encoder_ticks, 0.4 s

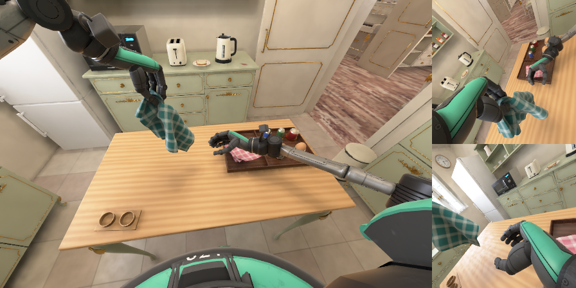R joints 35 54 -60 98 144 -22 -15, 463 -58 140, -17 93 -31, 98 19 1, 40, tips 15 19 124, 21 74 125, 4 74 126, -12 75 122, -28 77 109. L joints 83 51 -60 112 84 -78 16, 459 100 358, -1 0 -100, -72 69 0, 0, tips 17 -43 122, 21 -58 125, 4 -55 125, -12 -51 122, -28 -54 109. Torso joints 369. Base. Head -8 46. Camera 90 -11 567, 67 -10 -74, -14 -99 0
2444,2663,1364,3158,3690,1793,1881,40,15,19,124,21,74,125,4,74,126,-12,75,122,-28,77,109,2995,2623,1364,3317,3005,1158,2229,0,17,-43,122,21,-58,125,4,-55,125,-12,-51,122,-28,-54,109,369,0,0,2048,1957,2572

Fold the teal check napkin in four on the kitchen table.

2252,2565,1544,3178,3698,1794,1855,40,15,19,124,21,74,125,4,74,126,-12,75,121,-28,76,109,2978,2609,1385,3261,3101,1158,2028,0,17,-55,117,20,-47,121,4,-50,123,-12,-51,122,-27,-54,109,369,0,0,2048,1957,2572
